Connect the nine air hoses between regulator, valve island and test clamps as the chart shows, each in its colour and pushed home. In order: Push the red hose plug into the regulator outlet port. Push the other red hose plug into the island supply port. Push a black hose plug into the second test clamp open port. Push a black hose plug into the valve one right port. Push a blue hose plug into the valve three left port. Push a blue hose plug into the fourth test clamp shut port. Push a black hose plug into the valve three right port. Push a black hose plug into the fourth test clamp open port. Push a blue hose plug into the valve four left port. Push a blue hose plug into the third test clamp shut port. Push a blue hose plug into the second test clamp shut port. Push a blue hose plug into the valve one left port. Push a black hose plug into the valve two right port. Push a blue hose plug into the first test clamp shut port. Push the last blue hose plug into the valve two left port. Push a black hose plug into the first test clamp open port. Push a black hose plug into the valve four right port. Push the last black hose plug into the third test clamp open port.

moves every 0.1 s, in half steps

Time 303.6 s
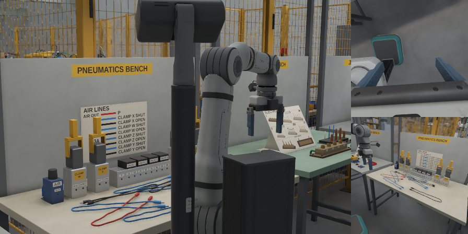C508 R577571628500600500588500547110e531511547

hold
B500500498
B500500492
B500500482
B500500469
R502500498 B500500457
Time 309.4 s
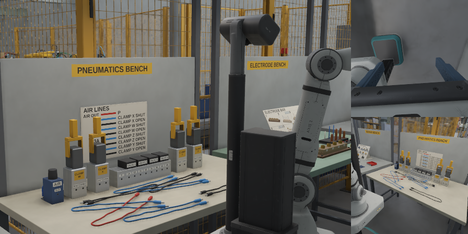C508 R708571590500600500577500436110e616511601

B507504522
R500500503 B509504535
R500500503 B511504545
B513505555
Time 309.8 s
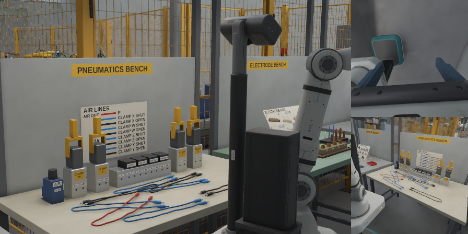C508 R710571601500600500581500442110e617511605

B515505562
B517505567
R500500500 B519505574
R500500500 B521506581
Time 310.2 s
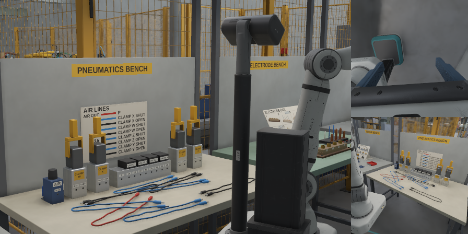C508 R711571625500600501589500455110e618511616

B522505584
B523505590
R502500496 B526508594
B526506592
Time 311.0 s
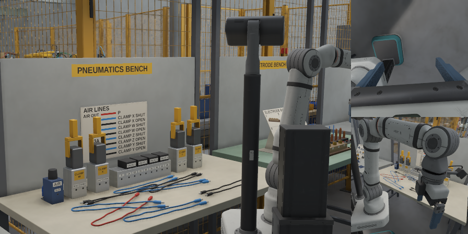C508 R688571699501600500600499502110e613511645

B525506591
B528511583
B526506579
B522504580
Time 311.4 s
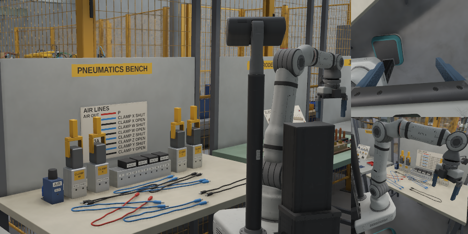C508 R664571730501600500596499529110e605511659

B524510571
B521508570
R502500498 B517506570
B516510564
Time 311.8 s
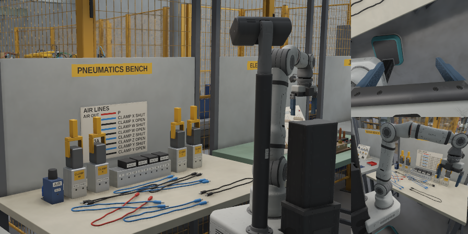C508 R641571751500600500588500548110e596511669

B515512557
B510509555
B509511552
B509514542
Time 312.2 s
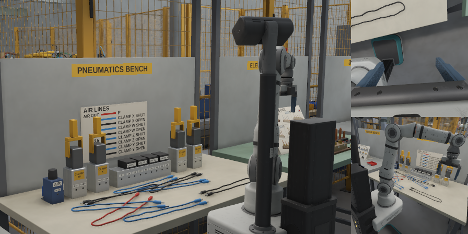C508 R622571762499600500580500560110e588511675

B507512536
B505512530
R505500498 B504514518
B501514510
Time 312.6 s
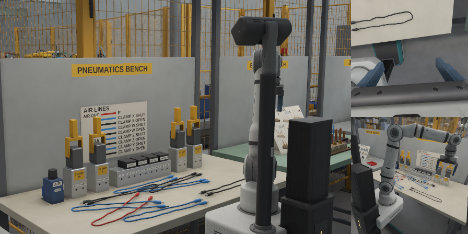C508 R609571767500600500575500566110e584511677

R505500498
hold
R500498500
hold
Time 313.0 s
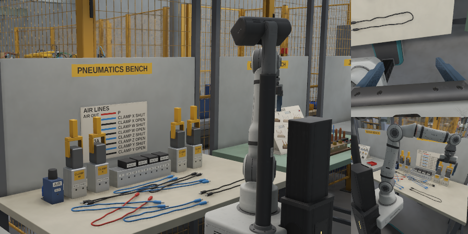C508 R610571767500600500575500566110e584511677

hold
hold
hold
hold
B500500500
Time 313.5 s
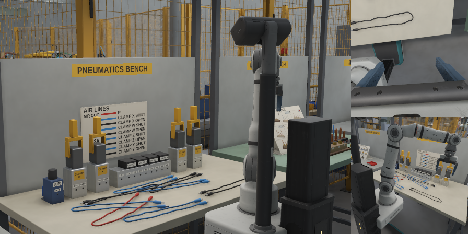C508 R610571767500600500575500566110e584511677

E510506
E532520
E557536
E569543
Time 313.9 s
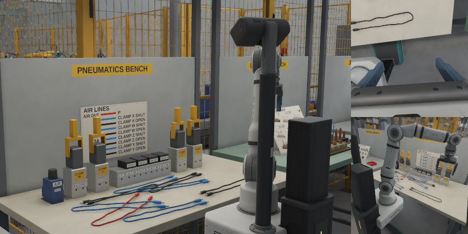C508 R610571767500600500575500566110e584511677

E558536
hold
hold
hold
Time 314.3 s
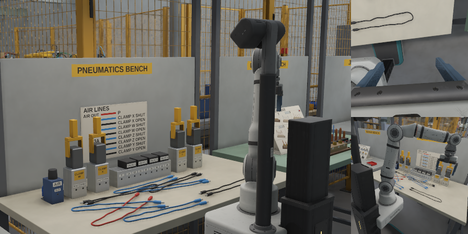C508 R610571767500600500575500566110e584511677

hold
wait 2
R497500500500500500460
R480508495501500501460
R457516489503500503460
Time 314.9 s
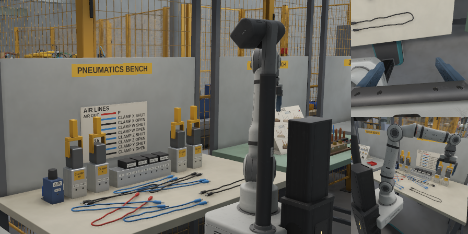C508 R608572767499600501575500566105e584511677

R430524483504500504460
R410532478507500507460
R399538475507498507460
R395540474509498508460
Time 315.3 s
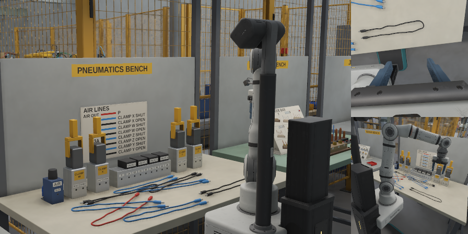C508 R591578762496600505575500566069e581510668

R393540475509500508460
R395540474509500508464
R395538474507498507500
R396540475509498508500
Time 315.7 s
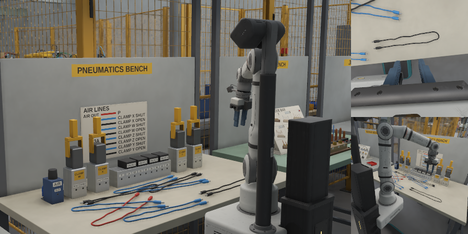C508 R569587757491599511574499567033e580510660

R395540476509500508500
R393540475509500508500
R393538475507498510500
R393540475507498510500
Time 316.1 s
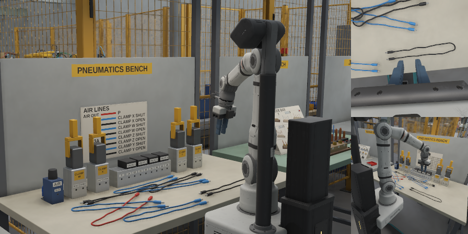C508 R547595752486598516574499567024e581510657

R393540475509500508500
R393540475509500508500
R393540475507498510500
R393540475506498508500
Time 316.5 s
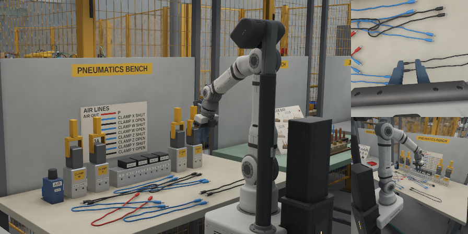C508 R525604746481596522574499567024e580510660

R393540475507498507500
R393540475509498508500
R393540475507498510500
R393540475507498510500
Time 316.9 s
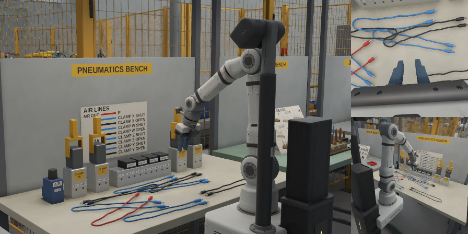C508 R504612741476593527573499568024e573510668

R392540476507500510500
R393540475509500508500
R393540475509498508500
R393540475507498510500
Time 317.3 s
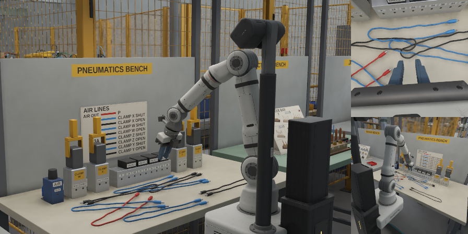C508 R482620736471590532573499568024e561513674

R399538478506498508500
R411534480507498507500
R432526484506498506500
R455516489
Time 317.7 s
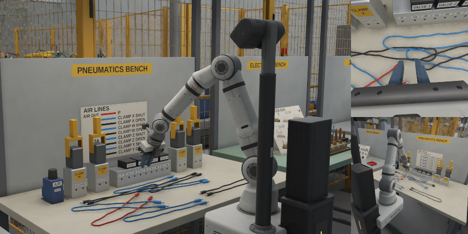C508 R463628731467587536572499569024e547517678

R479506496500500503500
R493502499
hold
hold
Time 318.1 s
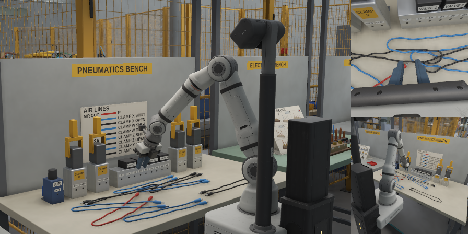C508 R461628730466587536572500569024e545518678

R513502513
R529504528
R547506546
R560508558
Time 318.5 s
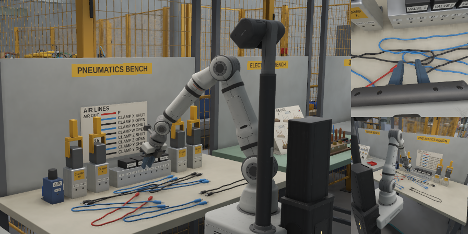C508 R467629737466587536572500569024e547517680

R570508565
R572508567501502501500
R566508564
R558508556
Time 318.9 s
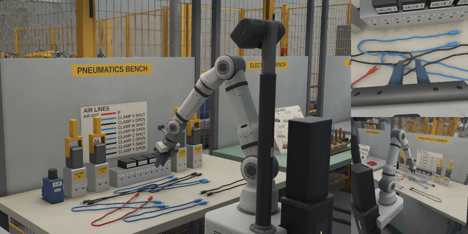C508 R481631751465586536573501568024e552517685

R543506542
R530504526
R514502514
R506500506
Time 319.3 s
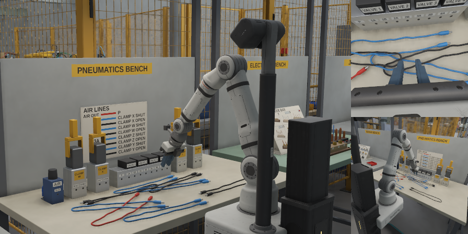C508 R487632756465586536573501569024e554517687

hold
hold
R500498500
R500492500e500492500
R500478500e500480500
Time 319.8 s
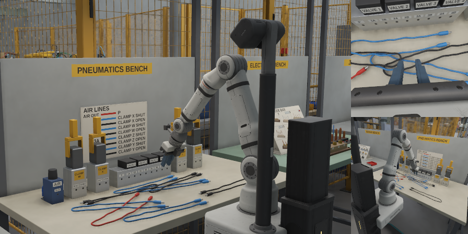C508 R487632756465586536573500569024e554516687

R500464500e500466500
R500452500e503458497
R500446500e504454496
R501450499e503454497
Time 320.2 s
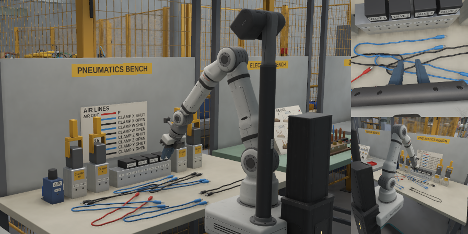C508 R487622756465586536573500568024e555508686

R500454500e500456500
R500458500e499458501
R500458500e499458501
R500458500e499458501
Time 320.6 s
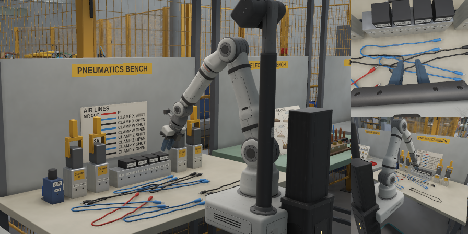C508 R487613756465586536573500568024e555499686

R500458500e500458500
R500460500e499458501
R500458500e499458501
R500462500e497458503
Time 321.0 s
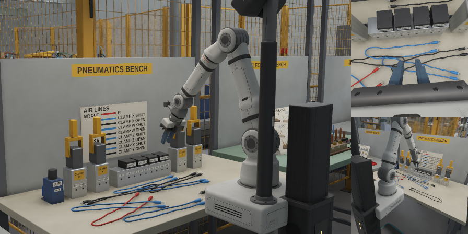C508 R487604756465586536573500568024e555490686

R500474500e493466507
hold
hold
hold
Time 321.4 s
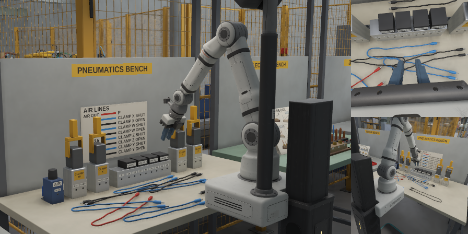C508 R487601756466587536573500569024e554486687

hold
hold
B501500500
B506500500
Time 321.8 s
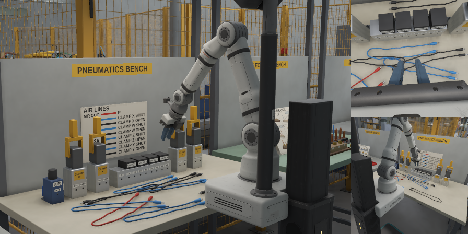C508 R487601756465586536573500568024e554486687

B515500500
B525500500
B533500500
B539500500
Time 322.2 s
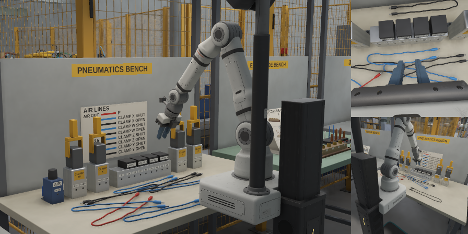C508 R480601763465586536573500568024e548486694

B543500500
B545500500
R500500500 B544500500
B540500500
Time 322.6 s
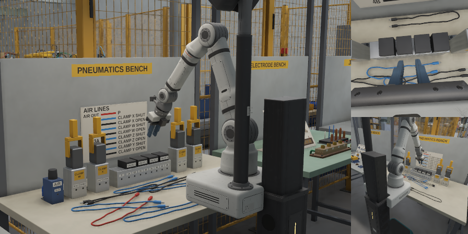C508 R468601776465587536573500568024e536486708

B534500500
B525500500
B515500500
hold
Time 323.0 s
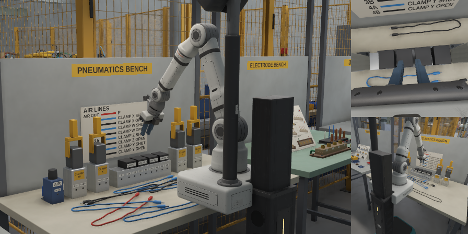C508 R461601784466587536573500569024e529486716

hold
hold
hold
R494500506496500496500
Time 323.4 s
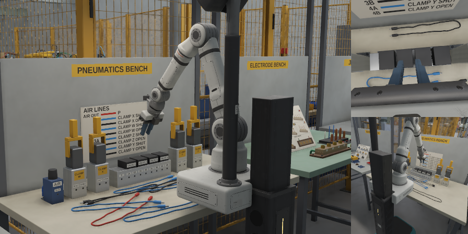C508 R461601785465586536573500569024e528486716

R489498512490500490500
R479500522483500483500
R472500529477500478500
R469500532474500475500
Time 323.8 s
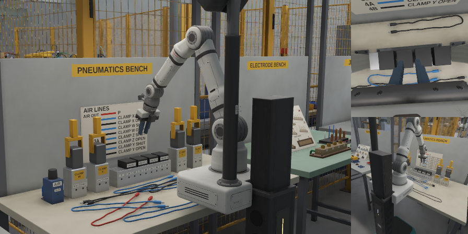C508 R457601788475593526573500568024e523489721

R469498532474500475500
R469498532474500475500
R469498532474500475500
R472500529477500478500
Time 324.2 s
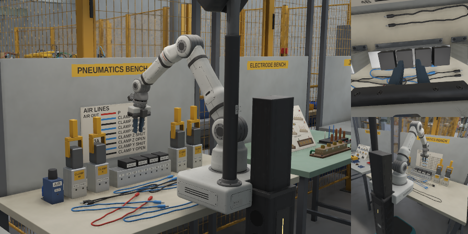C508 R451600795493599508573500569024e512498732

R476500524478500482500
R483498517483500486500
R489498512488500489500
hold
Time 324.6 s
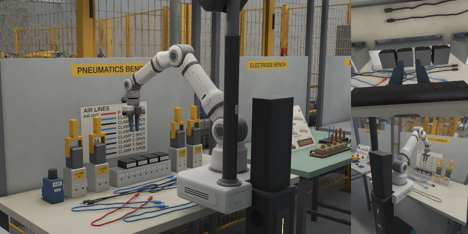C508 R447600799504600495573500569024e505507740

hold
hold
hold
hold
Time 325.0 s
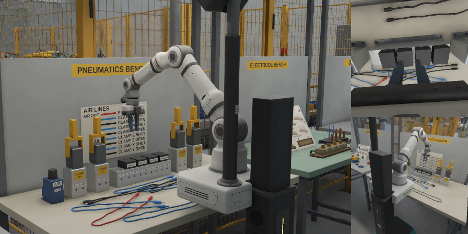C508 R447600799505600495573500569024e505508740

R500500500
R499500501
hold
hold
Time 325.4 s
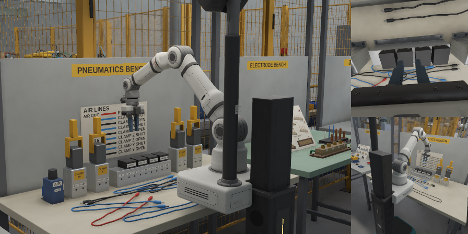C508 R446600799505600495573500569024e504508741

hold
R507508513503506503506
R515518531506514506500
R525530549511522508500
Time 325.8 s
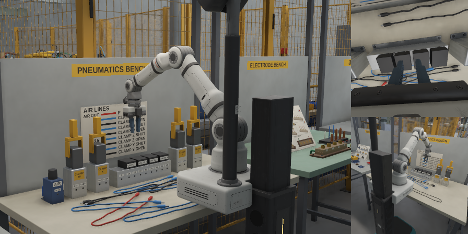C508 R448603803502600497577500564029e505508742

R531538563516526512500
R535544570519530512500
R535544573520532511500
R535546573520532511500
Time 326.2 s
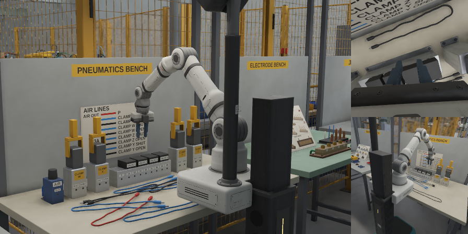C508 R455612818495599511589500545030e509510747

R538544573521532510500
R538544573523532508500
R535544573523532508500
R535546573523532505500
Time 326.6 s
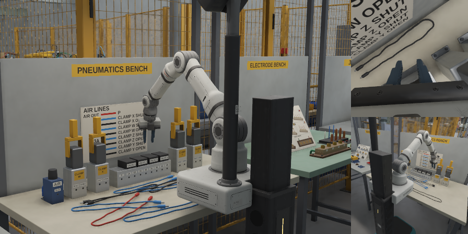C508 R463622833493596527597500524030e511514753

R537546574524532504500
R537546574523532502500
R537546572523532502500
R535544573524532501500
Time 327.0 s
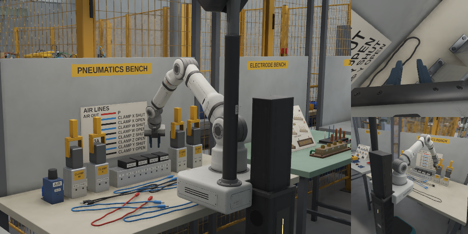C508 R470631849499590543600500500030e510521760

R535544573524532498500
R534542569523530497500
R531538560520526497500
R522526546517520497500
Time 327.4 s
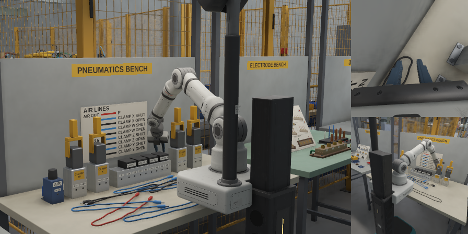C508 R477640862511583554598500480030e509533767

R515516531511514497500
R507508515
R503502506
hold
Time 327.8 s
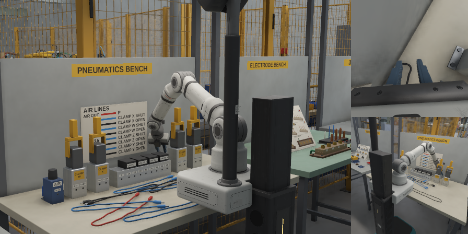C508 R479641865514581557597500476030e508537769

hold
hold
hold
R501516501506504500500
R501534504511508497500
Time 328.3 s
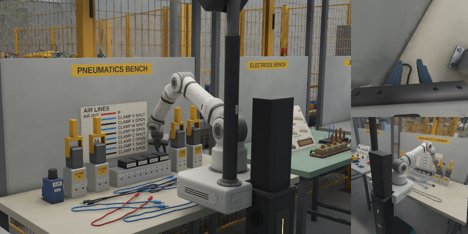C508 R479643865515580558597500474030e507538769

R500554506513508496500
R500560506514508497500
R501556504510506498500
R501544501
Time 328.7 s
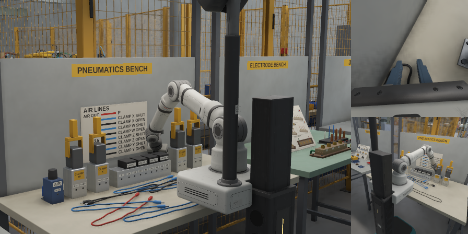C508 R479655867520575563595500469030e504548771

R500530500
R501520499
R500510500
R500510500
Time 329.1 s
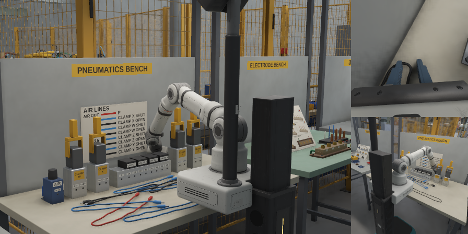C508 R479658867520574564595501469030e503551772

hold
hold
R501510499499500499470
hold
hold
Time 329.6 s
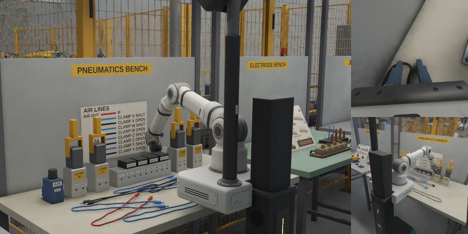C508 R478658867520574564595501469025e503551772

hold
hold
hold
hold
